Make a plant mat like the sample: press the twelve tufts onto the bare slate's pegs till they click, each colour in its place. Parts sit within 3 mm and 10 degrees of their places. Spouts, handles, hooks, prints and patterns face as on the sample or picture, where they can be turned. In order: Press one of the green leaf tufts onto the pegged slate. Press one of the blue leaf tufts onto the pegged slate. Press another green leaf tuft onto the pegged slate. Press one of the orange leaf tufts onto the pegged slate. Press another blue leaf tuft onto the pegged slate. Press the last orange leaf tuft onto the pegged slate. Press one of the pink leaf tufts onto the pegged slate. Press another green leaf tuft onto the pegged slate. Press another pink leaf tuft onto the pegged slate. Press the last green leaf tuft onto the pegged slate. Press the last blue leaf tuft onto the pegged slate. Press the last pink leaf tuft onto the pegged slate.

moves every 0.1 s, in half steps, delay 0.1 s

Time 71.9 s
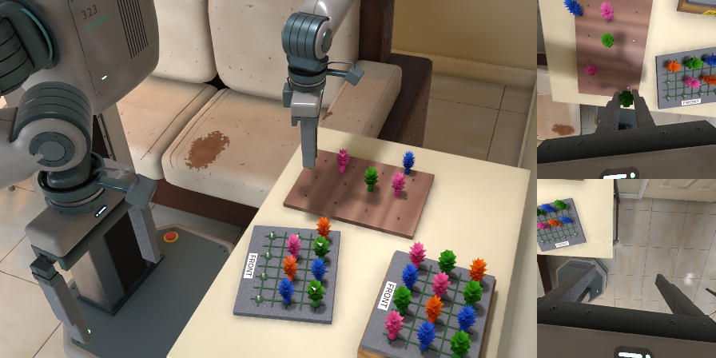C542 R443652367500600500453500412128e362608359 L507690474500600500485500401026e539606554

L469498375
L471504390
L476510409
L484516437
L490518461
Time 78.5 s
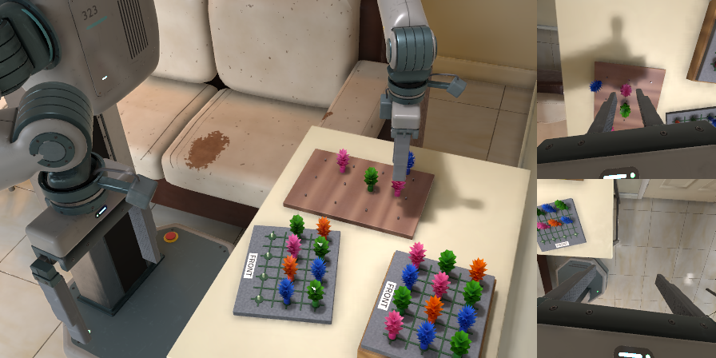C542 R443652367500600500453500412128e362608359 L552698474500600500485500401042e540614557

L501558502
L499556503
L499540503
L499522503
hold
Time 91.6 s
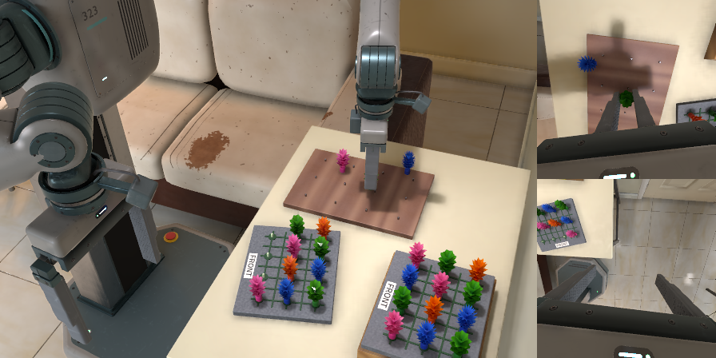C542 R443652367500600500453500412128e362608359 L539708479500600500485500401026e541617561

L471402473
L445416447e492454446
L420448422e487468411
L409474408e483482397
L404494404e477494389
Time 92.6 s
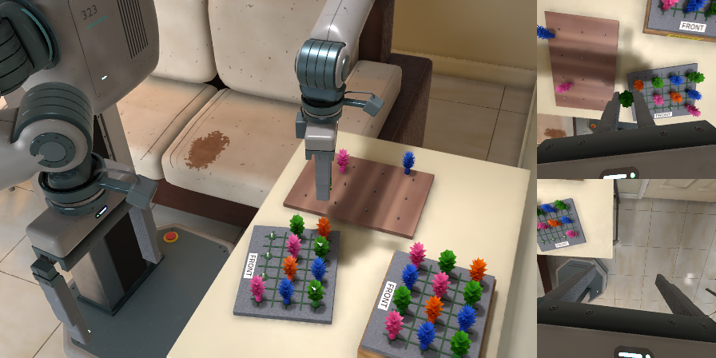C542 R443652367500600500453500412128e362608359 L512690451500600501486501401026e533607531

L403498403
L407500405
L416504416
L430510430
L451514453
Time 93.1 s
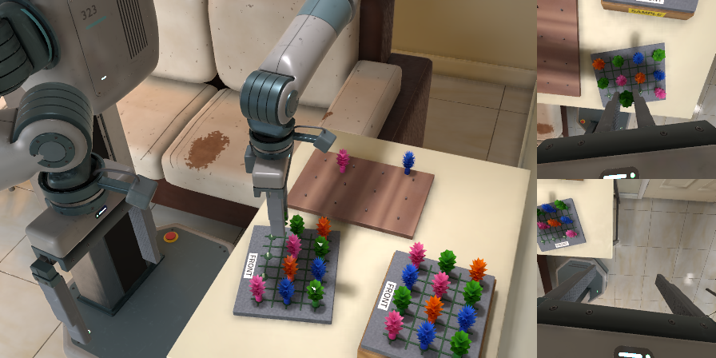C542 R443652367500600500453500412128e362608359 L491690430500600501486501401026e521608508

L470518471
L485512488
L493506497
hold
hold
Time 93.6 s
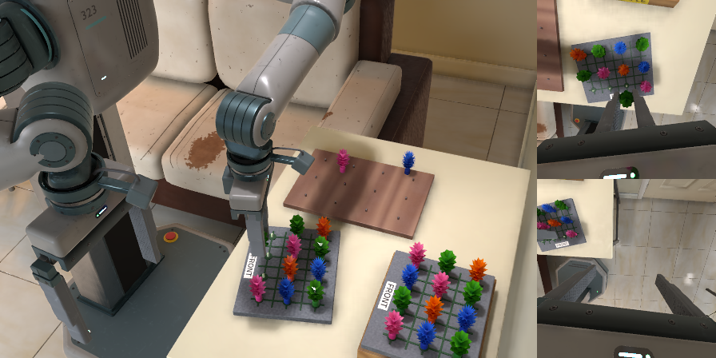C542 R443652367500600500453500412128e362608359 L485693423500600500486500401026e516611501

L498514504
L498528504
L498546504
L500554504
L500552504
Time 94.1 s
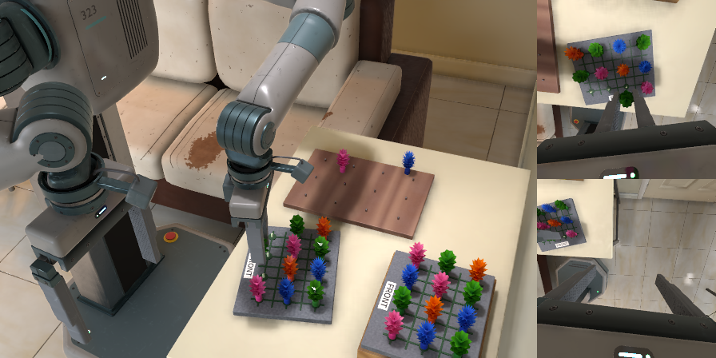C542 R443652367500600500453500412128e362608359 L484699423500600500485500401026e516614501

L499544503
L501532502
L499526503e496512493
Re504502500 L499520503
L499514503
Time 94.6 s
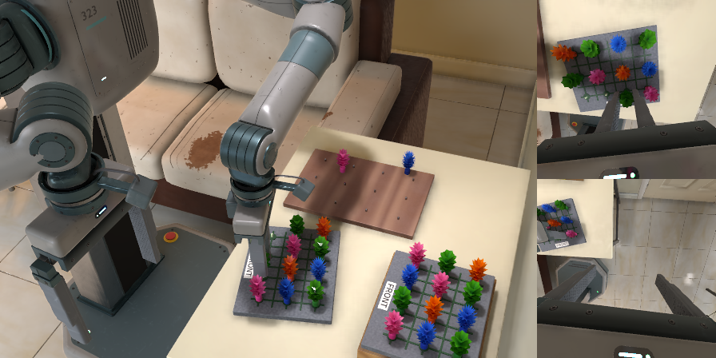C542 R443652367500600500453500412128e362608359 L485707423500600500485500401026e515619500

L499512503
L499516503
L499516503
L499522503
L499528503
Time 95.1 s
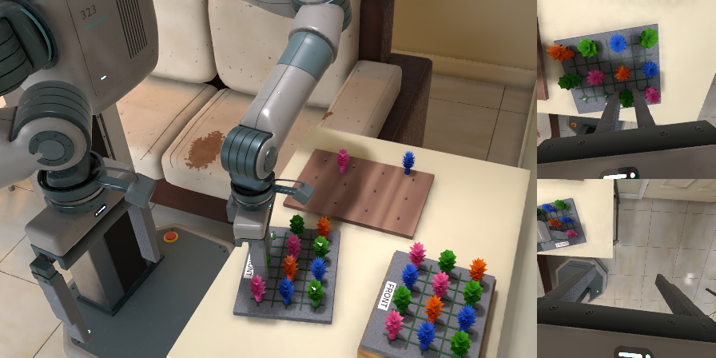C542 R443652368500600500453500412128e362608359 L485709423500600500485500401026e515619500

L499534503
hold
hold
hold
L499538503
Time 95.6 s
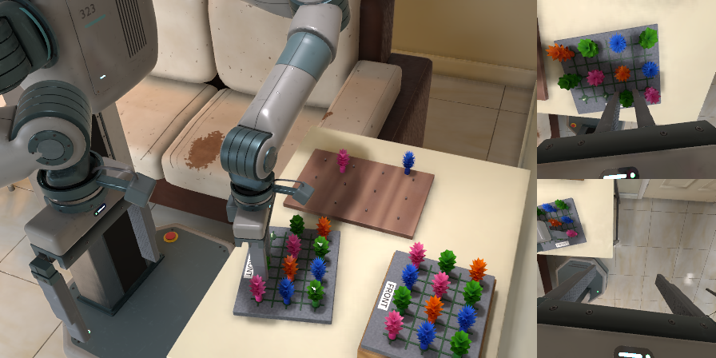C542 R443652368500600500453500412128e362608359 L485709423501600500485500401026e515620500

L499540503
L499542503
hold
hold
L499522503
L499504503500500500510
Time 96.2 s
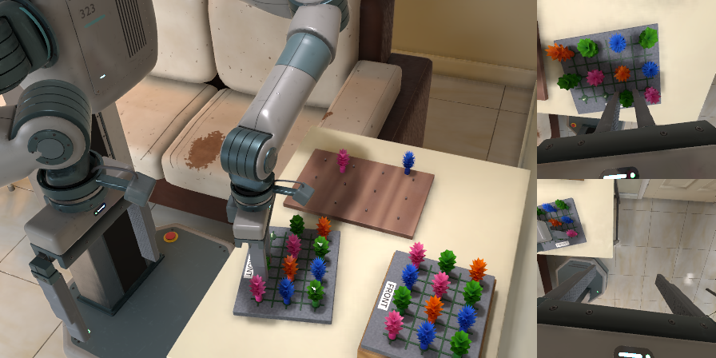C542 R443652368500600500453500412128e362608359 L484709423501600500485500401026e514620499

L499500503
hold
hold
L497488507
L498480504
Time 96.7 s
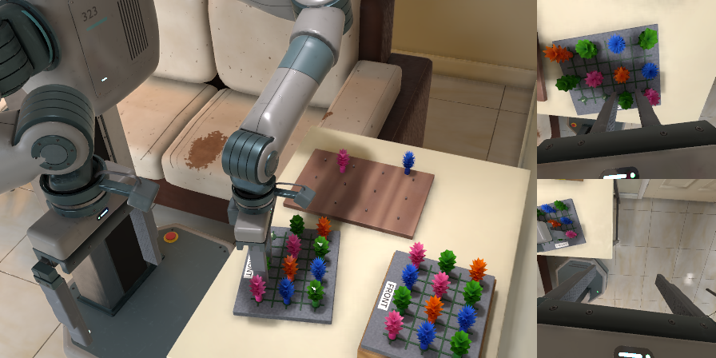C542 R444652367500600500453500412128e362608359 L485710423500600500486500401036e515620500

L499464503
L503434505
L511414514
L538418538
L564442564500500500506
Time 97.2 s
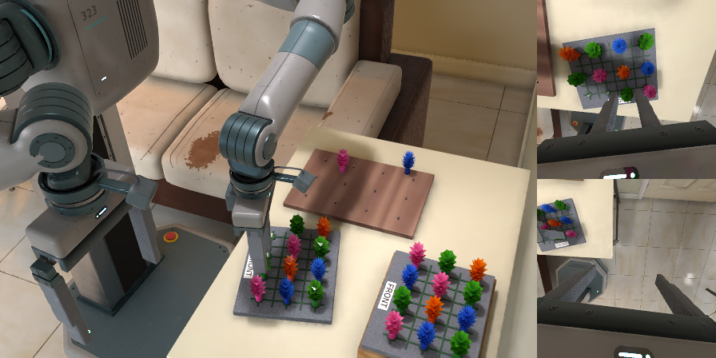C542 R443652367500600500453500412128e362608359 L485701424501600500486500401036e516614501

L589472586
L597488595
L600496595
L597498595501500502500
L597498595
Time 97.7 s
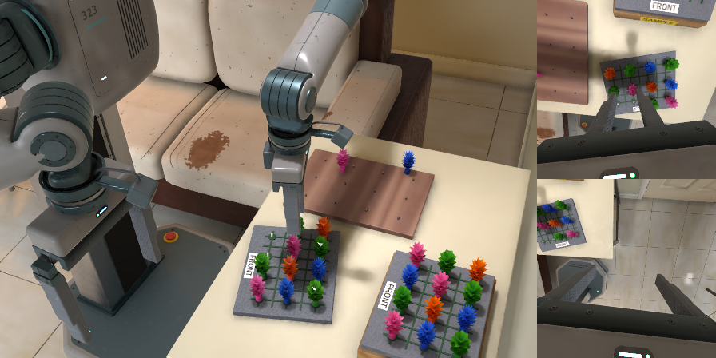C542 R444652367500600500453500412128e362608359 L502693439501600500486500401042e528609519

L598500596
L600500595
L600500595
L600500595
L600498595
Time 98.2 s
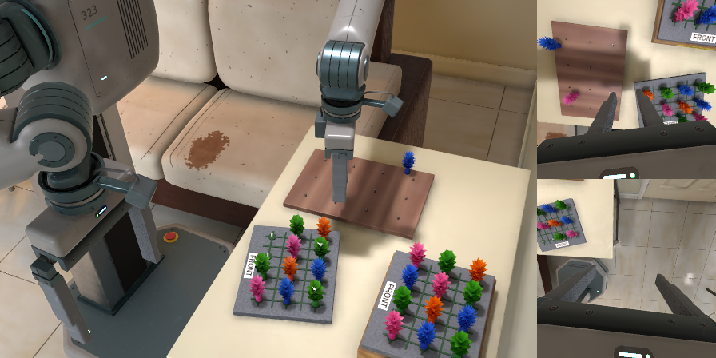C542 R443652367500600500453500412128e362608359 L524693458500600500485500401042e537609541

L598498596e515498595
L598498596e510496588
L597500595
L594502590
L583508580
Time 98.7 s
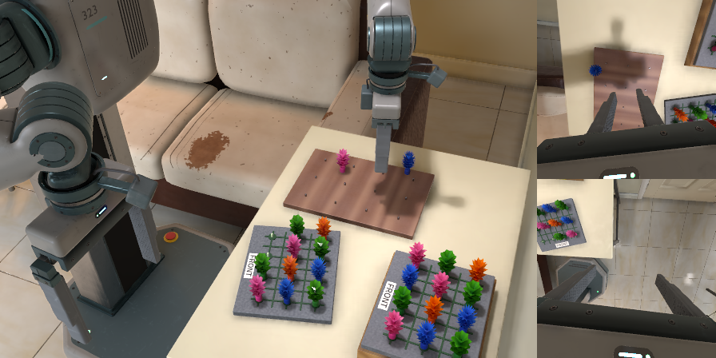C542 R443652367500600500453500412128e362608359 L545693478500600500485500401042e540609562

L568514566
L546520547
L527522528
L513516513
hold
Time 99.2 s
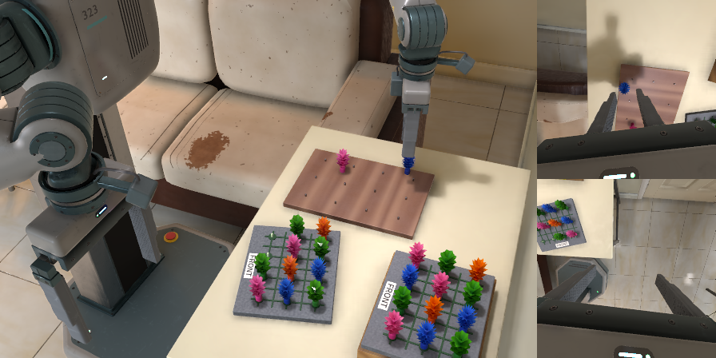C542 R443652367500600500453500412128e362608359 L559697490499600500485500401042e541612572

hold
hold
L498512504
L499526506
L500548504
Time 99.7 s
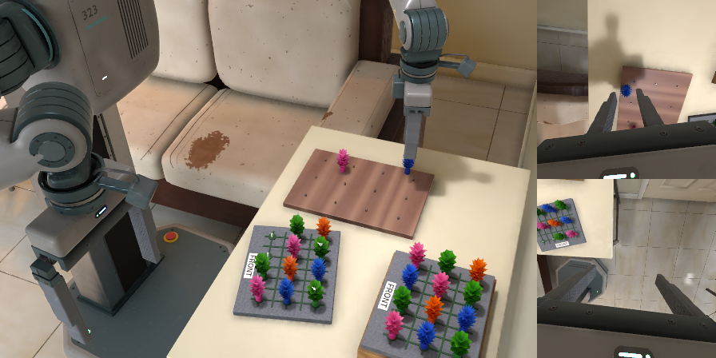C542 R443652367500600500453500412128e362608359 L560699491500600500485500401042e541613572

L499558503
L499554503
L498540501
L499522503
hold
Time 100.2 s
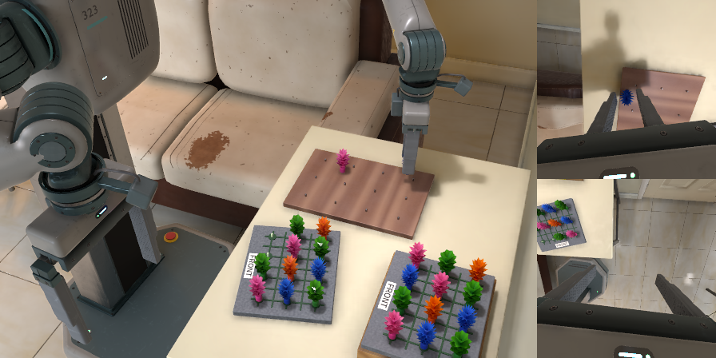C542 R443652367500600500453500412128e362608359 L560709491500600500485500401042e541619571

hold
L498498501499500498460
L498498501499500498460
L498498501500500500473
L499498503
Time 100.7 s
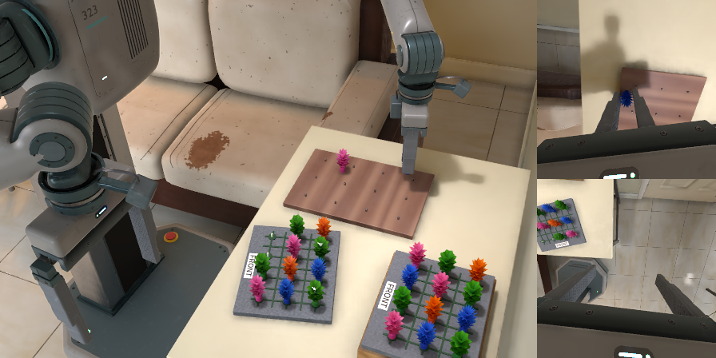C542 R443652367500600500453500412128e362608359 L560710491501600500485500401026e541619571

hold
hold
L499482503
L498462501
L497426499e499458506
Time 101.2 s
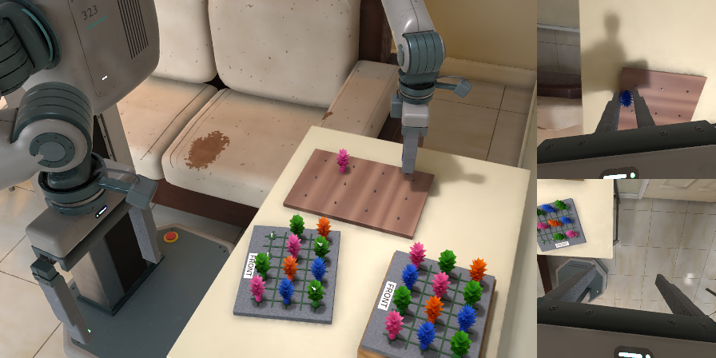C542 R443652367500600500453500412128e362608359 L560709491500600500485500401026e541619571

L491402496e498444501
L465400477e498440485
L434422454
L408452433
L395478420
